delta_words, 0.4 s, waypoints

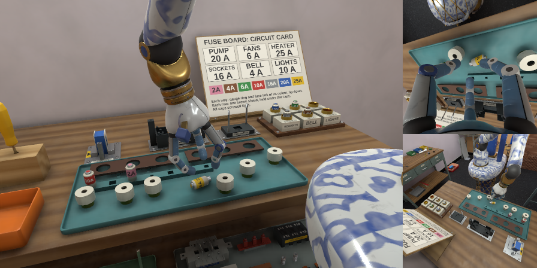R -9 296 490, 25 97 4, -84 20 51, 42, tips 0 -28 147, 25 15 147, -25 14 147. Base. Camera 371, -2 43 90, 100 4 0

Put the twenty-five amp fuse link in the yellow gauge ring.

R left 8 up 4 away 4 ccw 26 tipright 14 close 7t500501500i499499500m501500500 B500500500
